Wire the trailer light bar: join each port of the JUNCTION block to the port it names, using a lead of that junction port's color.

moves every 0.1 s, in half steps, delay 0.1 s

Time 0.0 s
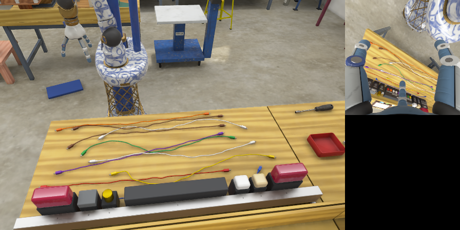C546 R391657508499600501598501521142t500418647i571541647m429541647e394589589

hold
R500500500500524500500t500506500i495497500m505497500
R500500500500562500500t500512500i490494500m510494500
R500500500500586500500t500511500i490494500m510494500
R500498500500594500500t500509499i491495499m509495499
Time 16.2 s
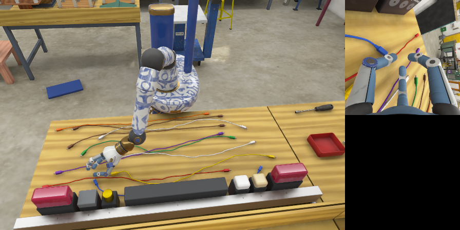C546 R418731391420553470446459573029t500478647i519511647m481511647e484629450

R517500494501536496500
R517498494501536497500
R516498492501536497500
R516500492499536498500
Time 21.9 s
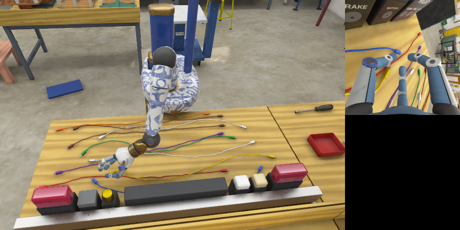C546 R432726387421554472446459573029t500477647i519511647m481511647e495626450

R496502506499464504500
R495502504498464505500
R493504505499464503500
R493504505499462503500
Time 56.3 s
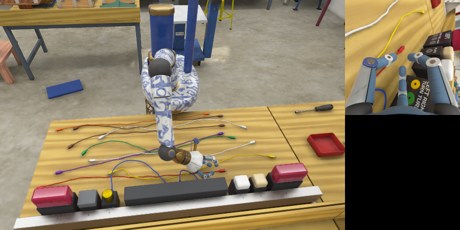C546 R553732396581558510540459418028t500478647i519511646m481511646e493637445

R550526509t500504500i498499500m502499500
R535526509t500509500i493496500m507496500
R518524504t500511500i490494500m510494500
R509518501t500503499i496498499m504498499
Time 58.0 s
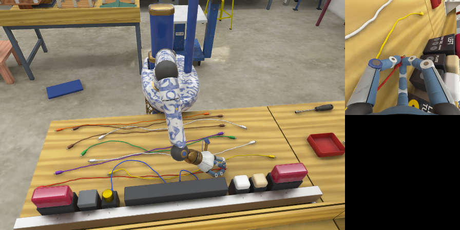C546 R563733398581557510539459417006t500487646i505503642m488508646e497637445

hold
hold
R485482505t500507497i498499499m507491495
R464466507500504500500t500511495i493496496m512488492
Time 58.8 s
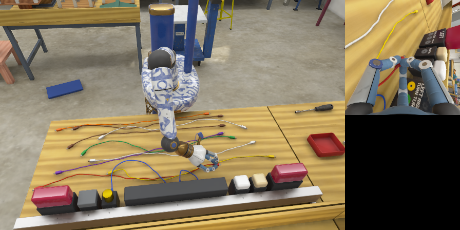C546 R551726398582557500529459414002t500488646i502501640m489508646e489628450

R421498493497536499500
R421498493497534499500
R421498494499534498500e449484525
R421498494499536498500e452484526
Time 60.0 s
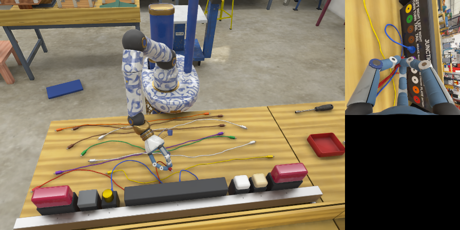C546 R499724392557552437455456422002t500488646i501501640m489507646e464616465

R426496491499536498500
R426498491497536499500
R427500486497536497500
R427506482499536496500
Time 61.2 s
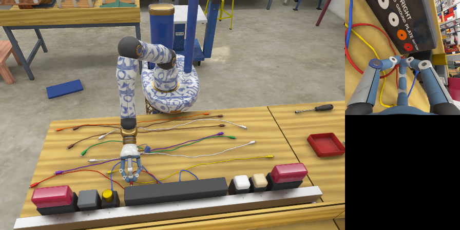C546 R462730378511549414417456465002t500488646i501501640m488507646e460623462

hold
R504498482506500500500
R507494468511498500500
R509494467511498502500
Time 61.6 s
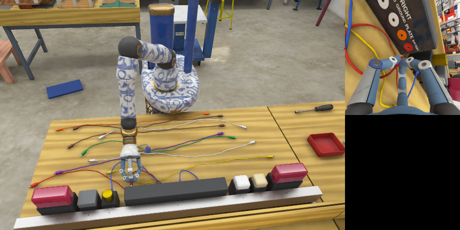C546 R462729376511550414417457464002t500488646i501501640m488507646e461622462

R508496474509498501500
R506498481504498501500
R502498487
R502498489
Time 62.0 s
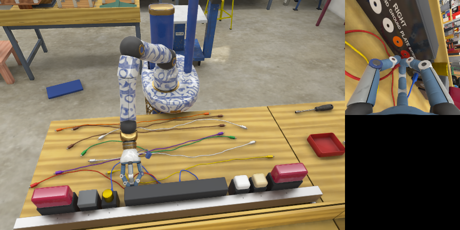C546 R464729370512556418418459460002t500488646i501501640m488507646e462622461

R502500489
R501500491
R501500491
R502502489
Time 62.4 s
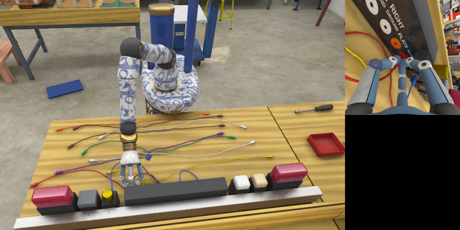C546 R464729369512556418418459459002t500487646i501500640m488506646e462623461

R503502490500500500500
hold
hold
hold
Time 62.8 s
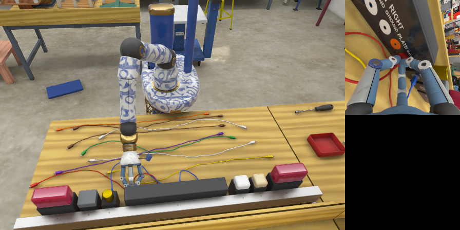C546 R465729368512556418418459459002t500487646i500500640m487505646e463623460

R501500496t500506497i499500499m506493496
R499500498t500501500i499500500m501500500
R500500500t500499500i501500500m499500500
Rt500499500i502501501m499501500
R501502497500502500500t500498500i503502501m498500500
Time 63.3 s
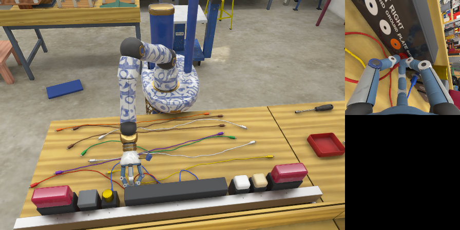C546 R465729368512556418418459459004t500485647i500500640m486507646e463623461

R500502500t500497500i504502501m498501500
R497506516500504500500m497501500
R494512530t500504500i507504506m500502500
R497508522t500506500i505503506
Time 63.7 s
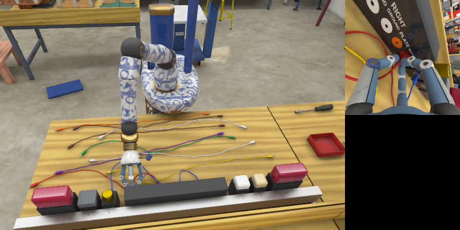C546 R464730370511556418418459461011t500482647i504502641m484508646e463623460

Ri508504505m500502501
Rt500506499m500501500
Rt500507496i492496496m508495496
Rt500511493i483491490m516491491
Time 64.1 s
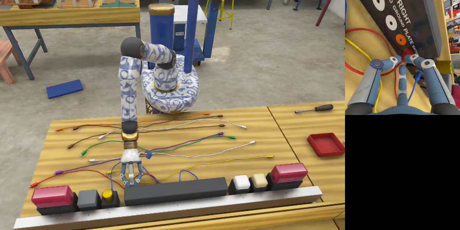C546 R464731372510556418418459461012t500489647i512506647m484509647e463622461

R499498498t500515490i477487484m521488486
R499496498t500509495i484491490m513493493
R501496496t500506497i489494493m508495495
R502498489t500501500i495498498m503498499
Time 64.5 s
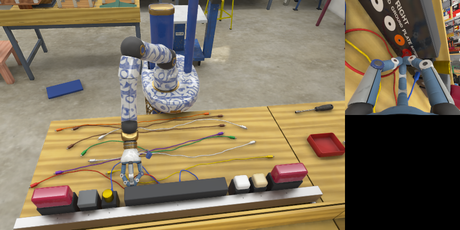C546 R464730372510556418418459461001t500493644i506503644m489506644e463622461

R503498484i496499499m502499500
R504498482
R504500482m503499499
hold
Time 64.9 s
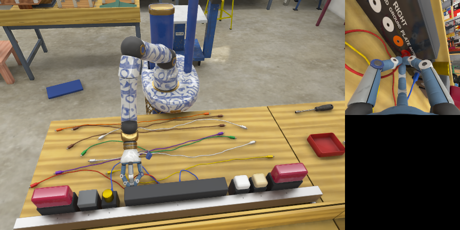C546 R464730371510557418418459461003t500492645i506503645m488506645e463622461

Ri497498498
R502500489
hold
hold
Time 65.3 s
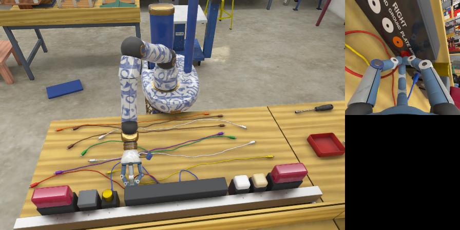C546 R464730370510557418418459461003t500492645i506503645m488506645e463622461

hold
R502502487
R503504484
hold
hold
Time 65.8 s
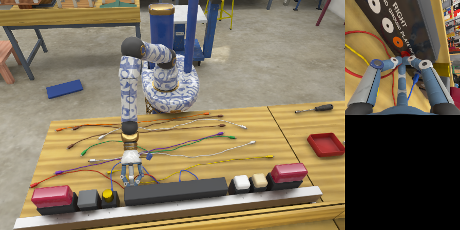C546 R464730370510557418418459461003t500491645i505503644m487505645e463623460

hold
R501500491t500501500i498500499
R499500496t500495501i505503501m499502501
R500500500t500489502i511507502m495505502
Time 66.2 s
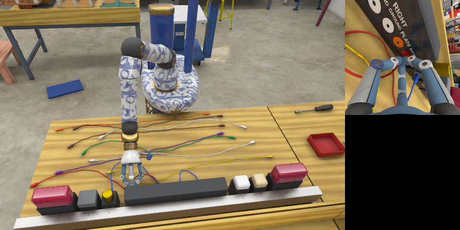C546 R464730370510557418418459461003t500491645i506503644m488505645e463622460

R501496504t500487502i513508502m493506502
R507478514t500490501
R519460529e525458523
R547458541
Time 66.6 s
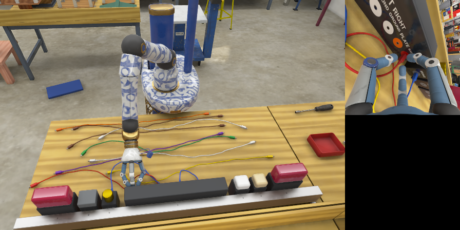C546 R465727372510556418418459461026t500478647i518510646m481511647e464620462

R574464546
R589476546
R595488544499500498500
R597492544497500499500
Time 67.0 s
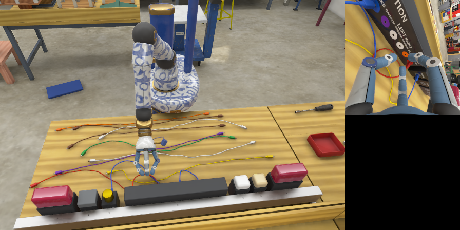C546 R482720382510556418418459462029t500477646i519511646m481511647e475610467

R596494542496500499500
R598500535489500498500
R596508525484500497500
R571518502484500497500
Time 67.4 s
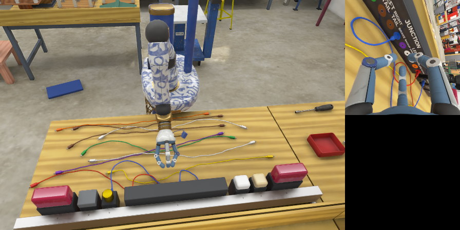C546 R503719391510551415417457464029t500477646i519511646m481511647e488608467

R542524481489498498500
R519518482
R506506494498500501500
hold
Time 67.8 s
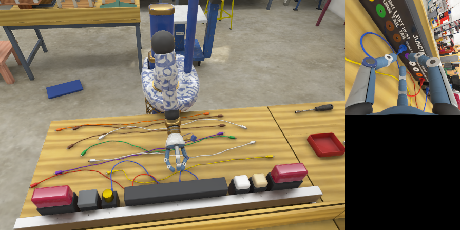C546 R511723388511545411417456467029t500477646i519511646m481511647e493614459

hold
hold
R503504480t500504500i497498500m504498500
R508510459t500506498i492496497m508495497
R508518452t500501500i499499500m502499500
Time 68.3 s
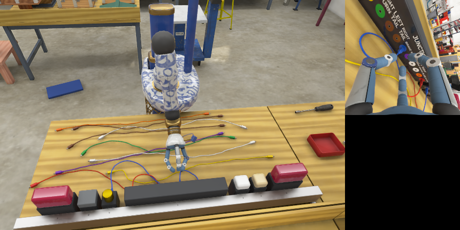C546 R511723387511545411417455467028t500478646i519511646m481511647e494615458

R508522457t500503499i495497498m505497498
R505524473t500510496i488493494m513492493
R502524489t500501500i499500500m501499500
R499514498t500505498i493496497m507496497
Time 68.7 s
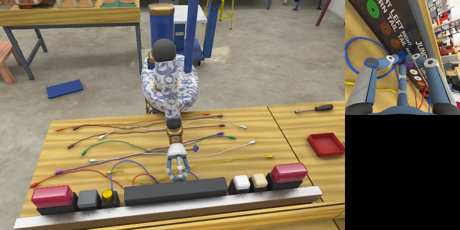C546 R513728378511545411417455467012t500484645i512507644m489507644e494621454

Rt500494503i508504504m492504504
Rm491505504
Rt500495503m489506505
Rt500499501m495503502
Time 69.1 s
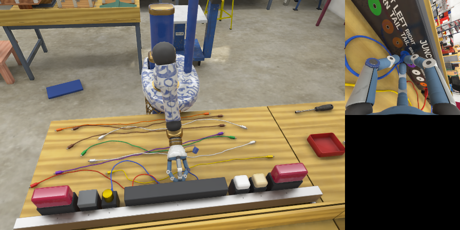C546 R513730377511545411417455467018t500481646i514508646m485509646e494623453

R500500500i501501501m500499500
Rm502499499
Rm502499499
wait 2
Rt500504500i497498500m503498500
Rt500506500i495497500m505497500
Rt500506500
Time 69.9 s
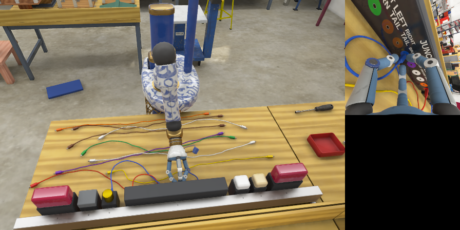C546 R513730377511545411417455467018t500483647i515508647m485509647e494623453

Rt500506500i495497500m505497500
Rt500500499i495497500m505497500
R499498498i495497499m501499499
Ri495497500
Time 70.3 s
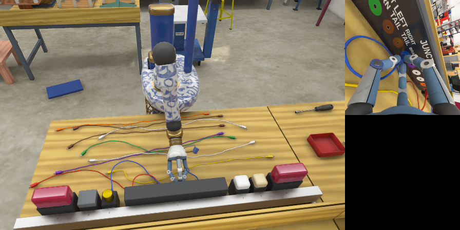C546 R513730378511545411417455467010t500487648i510506647m488507648e494623453

R497502497t500503499i498499499m504498498
R492504495t500512495i488493492m515492492
R494502489t500520490i479488483m525486484
R498500484t500525485i474485477m530482476
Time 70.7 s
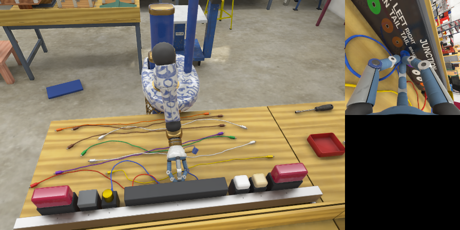C546 R512730377511545411417455467005t500486647i505503646m489506647e494623452

R500500483t500525484i474486477m530481475
R500500483i475486478
R501502485m529480476
Rt500524485
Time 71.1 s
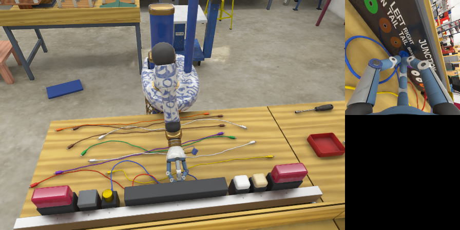C546 R512730376511545411417455467002t500488646i504502645m491508646e493623452

hold
hold
R500500494t500513494i487492491m516488490
R500500500t500500499i499500500m501500500
Rt500499500i501500500m499500500
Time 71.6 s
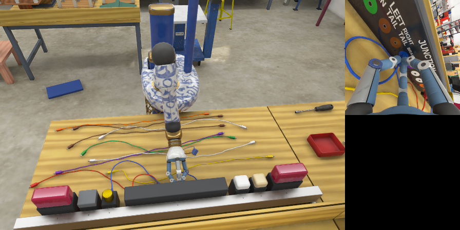C546 R512730376511545411417455467003t500488646i504502645m491508646e494623452

R499500498t500499500i501501500m499501500
Rt500499499i502501499m499501499
Rt500498499i502502499m498501499
R499506504t500495500i509505501m495502500
R500512511t500497501i501501502m501497500
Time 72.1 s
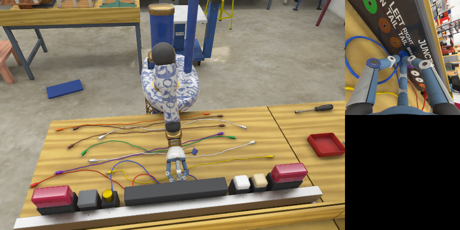C546 R512730376511545411417455467008t500484646i506503644m489509646e494623452

R498508507t500498501
Rt500499501i502501501
R500498500m504497500
Rm504497500
